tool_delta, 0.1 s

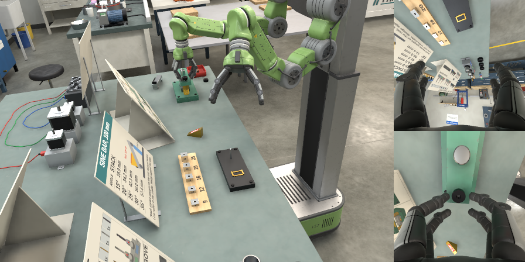R -107 606 1456, 0 100 1, 96 0 27, 36, tips 19 -26 147, 18 26 146, -18 26 147, -18 -25 147. L 83 452 875, -14 77 -63, 98 0 -21, 126, tips 18 74 147, 18 -74 147, -18 -74 147, -18 74 147. Base. Camera 737, -5 54 84, 100 8 0

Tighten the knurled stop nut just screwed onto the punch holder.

R502507500500500445501i500500500m500499500r500500500 L500500500
